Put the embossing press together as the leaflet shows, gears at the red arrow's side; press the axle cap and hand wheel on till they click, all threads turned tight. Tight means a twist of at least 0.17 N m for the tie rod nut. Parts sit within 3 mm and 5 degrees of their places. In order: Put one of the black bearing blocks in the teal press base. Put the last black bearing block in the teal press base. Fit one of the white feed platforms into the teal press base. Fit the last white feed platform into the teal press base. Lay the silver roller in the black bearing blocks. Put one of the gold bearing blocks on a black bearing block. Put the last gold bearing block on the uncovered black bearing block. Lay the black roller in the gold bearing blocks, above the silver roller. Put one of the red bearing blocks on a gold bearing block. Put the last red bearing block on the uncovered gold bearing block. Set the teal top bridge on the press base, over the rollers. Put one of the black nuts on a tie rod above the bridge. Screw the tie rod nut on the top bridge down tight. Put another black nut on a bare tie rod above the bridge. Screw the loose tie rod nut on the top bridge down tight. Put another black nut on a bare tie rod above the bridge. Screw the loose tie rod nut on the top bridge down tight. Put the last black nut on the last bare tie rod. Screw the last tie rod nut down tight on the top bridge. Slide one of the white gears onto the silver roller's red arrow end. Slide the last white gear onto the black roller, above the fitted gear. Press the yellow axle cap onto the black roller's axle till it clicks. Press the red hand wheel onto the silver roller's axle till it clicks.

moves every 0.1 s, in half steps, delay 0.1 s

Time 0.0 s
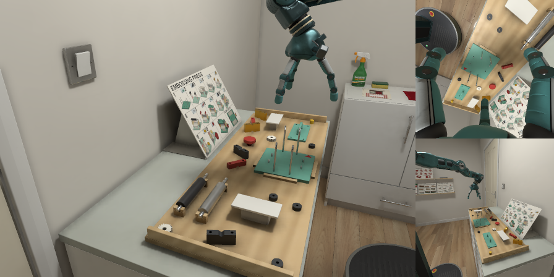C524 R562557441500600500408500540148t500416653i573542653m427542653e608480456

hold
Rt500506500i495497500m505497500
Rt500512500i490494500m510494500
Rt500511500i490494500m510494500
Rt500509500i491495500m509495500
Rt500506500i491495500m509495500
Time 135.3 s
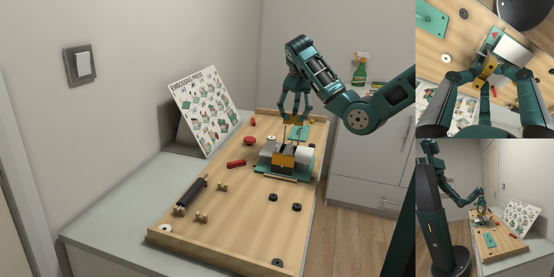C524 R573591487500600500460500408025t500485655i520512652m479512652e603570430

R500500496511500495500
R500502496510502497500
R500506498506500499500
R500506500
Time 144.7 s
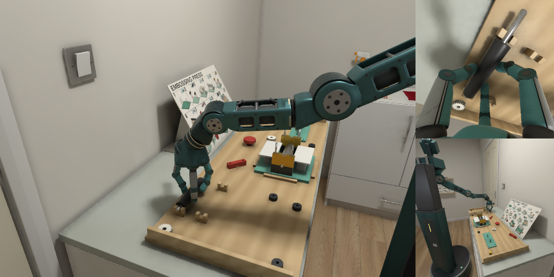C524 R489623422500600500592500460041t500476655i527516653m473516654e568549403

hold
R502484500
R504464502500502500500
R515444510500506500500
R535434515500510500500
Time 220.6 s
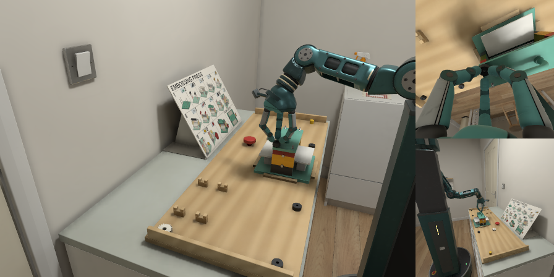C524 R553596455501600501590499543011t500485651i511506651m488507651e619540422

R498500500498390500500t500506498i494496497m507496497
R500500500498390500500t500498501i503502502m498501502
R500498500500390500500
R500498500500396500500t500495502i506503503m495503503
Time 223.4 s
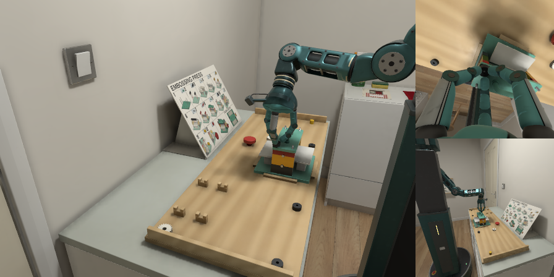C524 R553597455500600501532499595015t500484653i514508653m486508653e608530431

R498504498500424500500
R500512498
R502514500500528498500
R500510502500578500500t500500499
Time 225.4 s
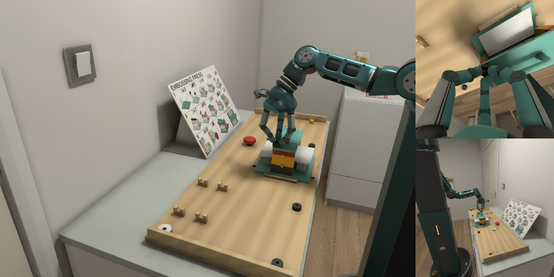C524 R553597455501600500594499535015t500485652i514508653m486508653e620541421

R498498502498390500500
R498500502498390500500
R498500502500390500500
R500498500500392500500
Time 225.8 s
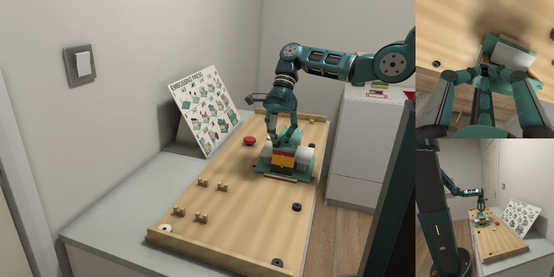C524 R553597455500600500536500593015t500484652i514508653m486508652e608531430

R500502498498416498500
R500512498498460498500
R500514500500516500500
R500508502502568500500
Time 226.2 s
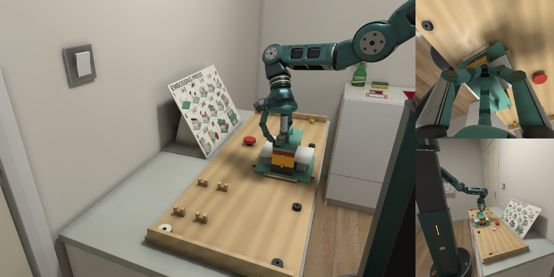C524 R553598455500600500490500600015t500484652i514508653m486508652e602524433

R502508500502600500500
R502508500500612500500
R500506498500614500500m500500501
R500506498500614502500t500502501
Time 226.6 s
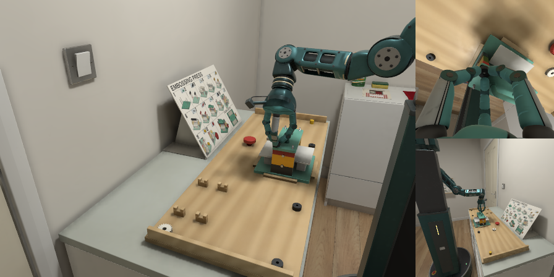C524 R553598455501600501550499587016t500483652i514508653m486508652e611534428

R502506498500612502500
R502506498500612502500
R500508498502610500500
R500508498502608500500t500502499
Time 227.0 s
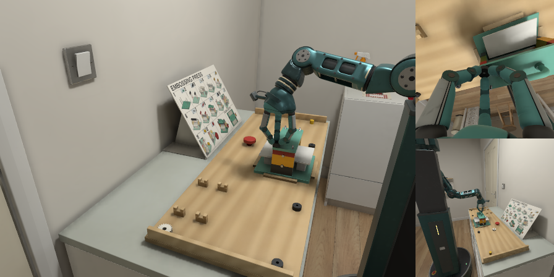C524 R553598455501600500599499511016t500484653i514508653m486508653e622543417

R500506498502588502500
R498506498502546502500
hold
R500506498500502502500t500501499i499499499
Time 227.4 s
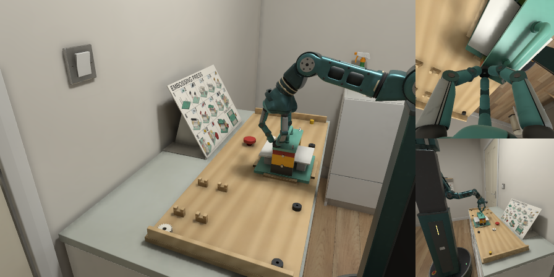C524 R553598455501600500593499462016t500484653i514508653m486508653e624545413

hold
hold
R498498498
R500490498500494500500
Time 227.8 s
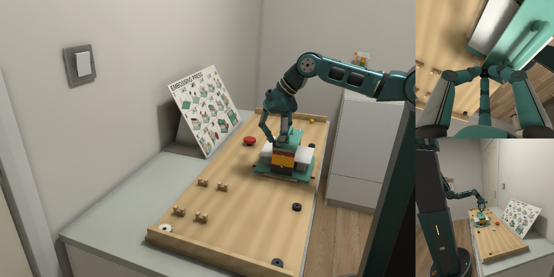C524 R553598455500600500593500462016t500484652i514508652m486508653e624545413

R500492500500458500500
R500496500500418500500
R500498500500398500500t500499500
R498498502500392502500
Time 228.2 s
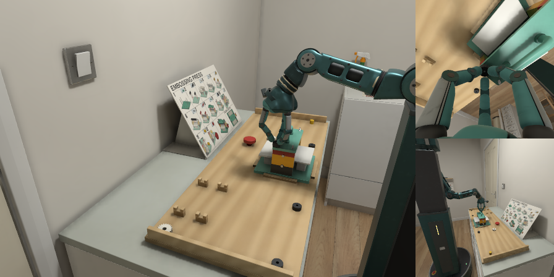C524 R553597455501600500600499503014t500485652i513508652m486508653e622543417

R498498502498390502500
R498498502498390500500i500500501
R498498502500390500500
R500500502500390500500
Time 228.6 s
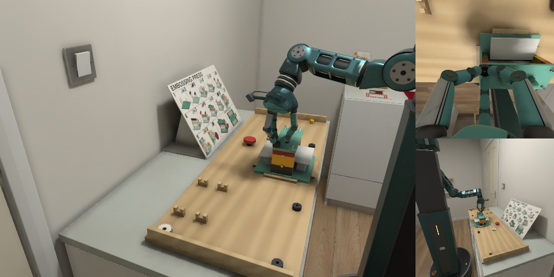C524 R553597455500600501572499569015t500484652i513508652m486508653e616538425

R500500500498390500500
R500500500498396498500
R500506500500434498500
R500512498500480500500
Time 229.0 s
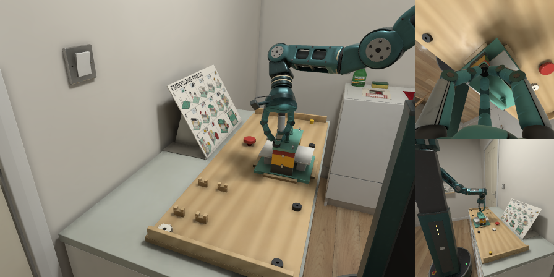C524 R553597455500600500493500600015t500484652i514508653m486508653e602524433

R500512500500538500500
R500508500500586500500
R500508498500608500500t500500501i501500500
R500508498500612500500
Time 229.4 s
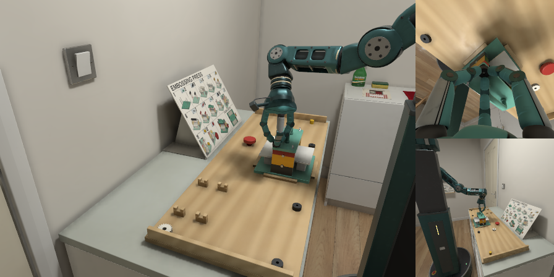C524 R553598456500600500529499596015t500484652i514508653m486508653e609532430

R500508498500612500500t500501501
R500508498500612502500t500501500i500500499
R500508498502612502500
R500508498502614500500
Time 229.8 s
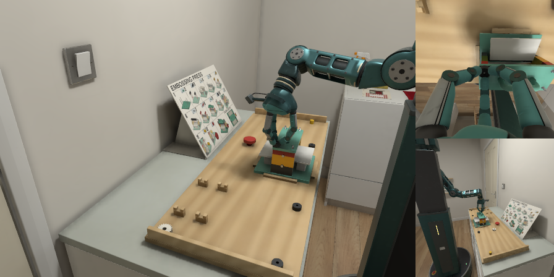C524 R553598455501600500590499543016t500484653i514508652m486508653e620541420

R500508498500610500500
R500506500500604502500
R498500500502572502500m500500499
R498492498
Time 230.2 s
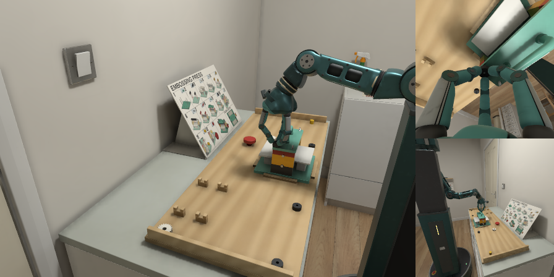C524 R553598455501600499597499474016t500484653i514508652m486508653e624544414

R500492500502472502500
R500496500500424500500i500500501
R500498500500400500500m500500501
R498498502500392502500
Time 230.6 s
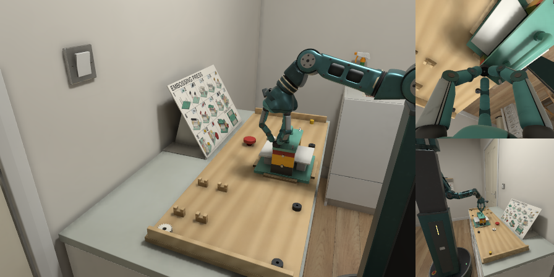C524 R553597455501600500600499499015t500485653i514508652m486508652e623543417

R498498502500390502500
R498498502498390500500
R500500502498390500500
R500498502500390500500
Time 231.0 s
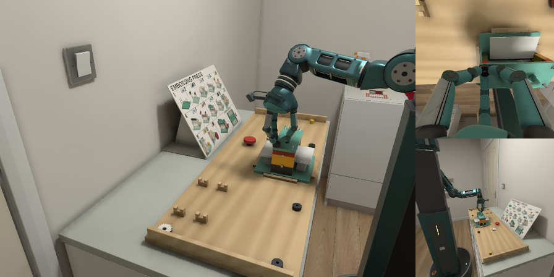C524 R553597455501600501568499573015t500485653i514508653m486508653e614536427

R500498500500392500500
R500498500498394500500
R500504500498424500500
R498514498
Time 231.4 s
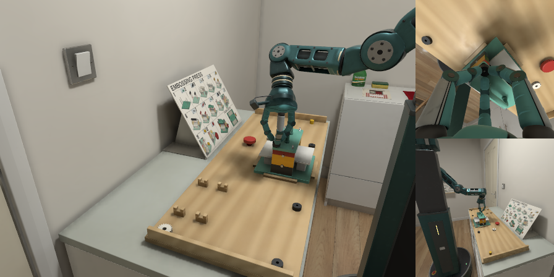C524 R553597455499600500495500600015t500485653i514508653m486508653e602525433

R500514500500526498500
R500508502502578498500t500499500
R500508500502604500500i499500499
R500508500500612500500
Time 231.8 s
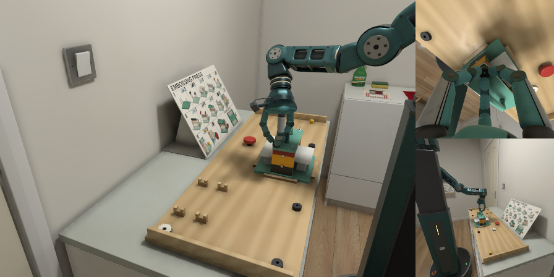C524 R553598455501600501525499597016t500484652i514508653m486508652e609531430

R500508500500612500500
R500506500500612502500
R502506498502614502500
R502506498502612502500i499499500
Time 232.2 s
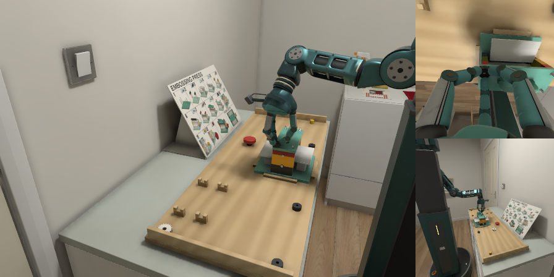C524 R553598455501600500583499556016t500484652i514508652m486508653e617539423

R500506498500610502500
R500506498500608502500
R498500498502580502500
R498492498502536502500
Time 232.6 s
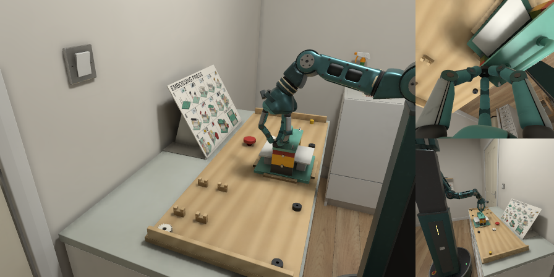C524 R553598455501600499597499477016t500484652i514508653m486508652e624544414

R498490500500484500500
R500494500500432500500
R500498500500402500500
R500498502500394502500
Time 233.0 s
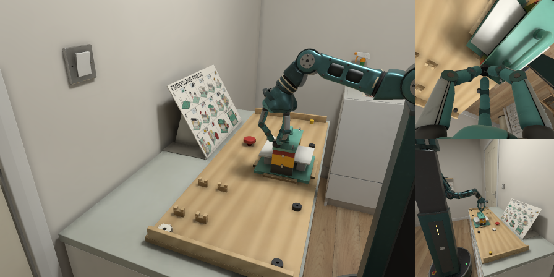C524 R553597455501600500599499486015t500484652i513508652m486508653e624544415

R500498502500392502500
R498500502500390502500
R498500502500390500500
R498498502498390500500
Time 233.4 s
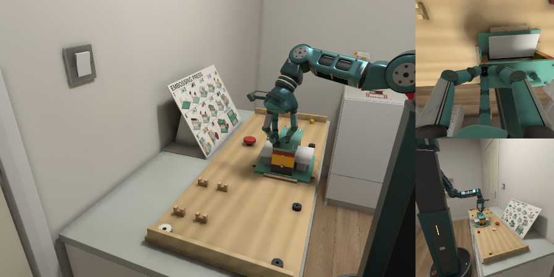C524 R553597455500600501578499563015t500484652i513508652m486508653e617539423

R500498500498390500500
R500498500500392500500
R500504500500416498500
R498512498500460498500
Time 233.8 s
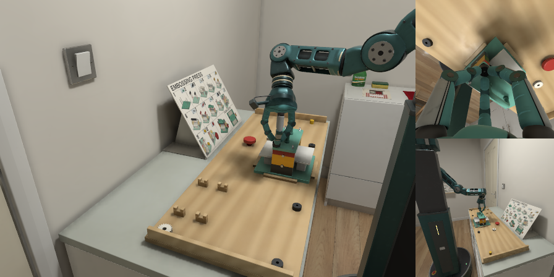C524 R553597455499600500498500600015t500484652i513508652m486508653e602525433

R500512498500516500500
R500508500500570500500i501500500
R500508500500600500500
R500508500500610500500
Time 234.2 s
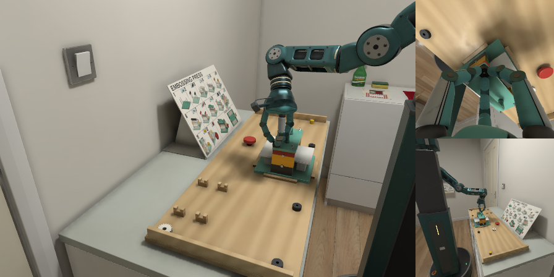C524 R553598455500600501511499599015t500484652i513508652m486508652e605527432

R500508500500614500500t500501500
R500508498500614502500
R500508498502612502500
R500508500502612502500t500501500
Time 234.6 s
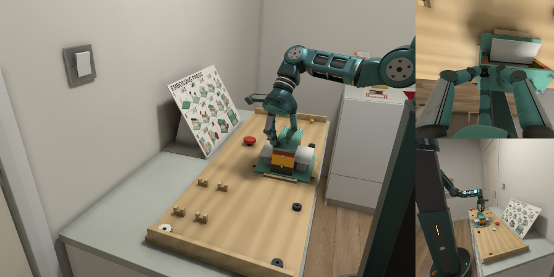C524 R553598455501600500587499550015t500484652i514508652m486508652e619541421

R500508500500612502500
R500508498500610502500
R498506500502588502500
R498506500502544502500
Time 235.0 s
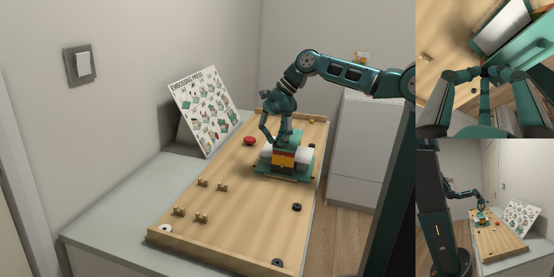C524 R553598455501600499596499473015t500484652i514508652m486508652e624544413

R498506500502514500500t500501500
R500506500
hold
R500502500
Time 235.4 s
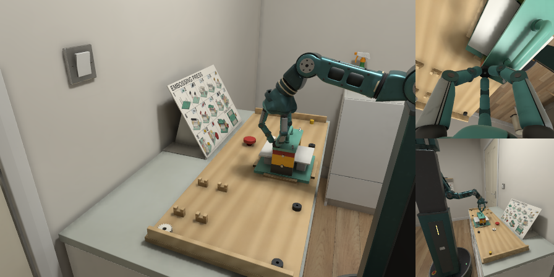C524 R553598455501600500592500462016t500485652i514508652m486508653e624545413

R500494500i499499500
R500490500500482502500
R502494500498440500500
R502498500498406500500t500499500
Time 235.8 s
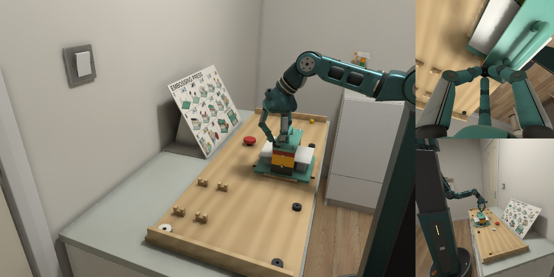C524 R553597455501600500596499473015t500485652i514508652m486508653e624544414

R500498502500394502500
R498498502500392502500
R498498502500390502500
R498498502498390500500
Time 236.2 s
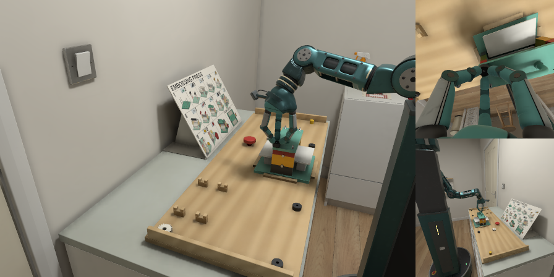C524 R553597455501600501591499541015t500484652i513508652m486508653e620541421

R498498500498390500500
R498498500500390500500
R500500500500392500500
R500502500498408500500
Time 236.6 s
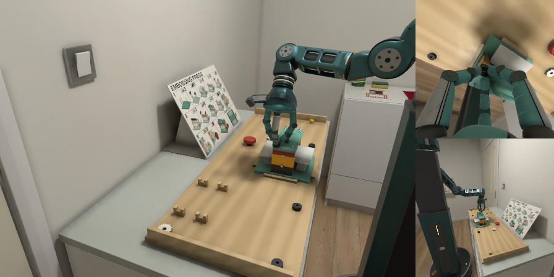C524 R553597455500600501530499595015t500484652i513508652m486508653e609531430

R500510500498450498500
R500514500500504498500
R500510500502560500500
R502508500502596500500
